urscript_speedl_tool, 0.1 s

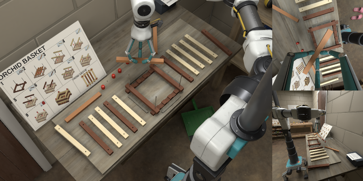R 3 1059 801, -4 100 -8, -3 -8 -100, 23, tips 0 -20 200, 15 8 198, -15 8 198. Base. Camera 1264, -1 85 52, 100 1 0

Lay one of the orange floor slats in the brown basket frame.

speedl(in_tool([0.090, 0.097, 0.054, -0.12, -0.08, 1.15]), a=5)
rq_move(244)
set_thumb([0.000, 0.000, 0.000])
set_index([0.000, 0.000, 0.000])
set_middle([0.000, 0.000, 0.000])
set_base([0.000, 0.000, 0.00])
